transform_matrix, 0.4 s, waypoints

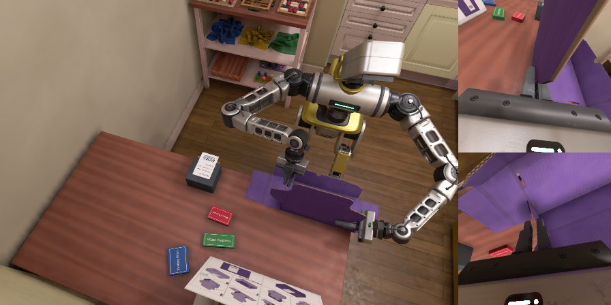R 434 -131 967, 37 4 -93, 17 98 12, 10. L 514 91 930, -1 -95 -31, -100 0 2, 3. Base. Camera 985 -155 2059, -48 -19 -86, -33 94 -3
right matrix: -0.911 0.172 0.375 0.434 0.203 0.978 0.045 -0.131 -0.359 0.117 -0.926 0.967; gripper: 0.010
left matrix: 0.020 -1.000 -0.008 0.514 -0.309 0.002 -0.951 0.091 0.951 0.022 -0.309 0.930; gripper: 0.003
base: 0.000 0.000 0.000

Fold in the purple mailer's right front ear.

right matrix: -0.820 0.528 0.222 0.397 0.547 0.836 0.031 -0.143 -0.169 0.147 -0.974 0.966; gripper: 0.000
left matrix: 0.017 -1.000 -0.009 0.514 -0.311 0.003 -0.950 0.090 0.950 0.019 -0.311 0.929; gripper: 0.000
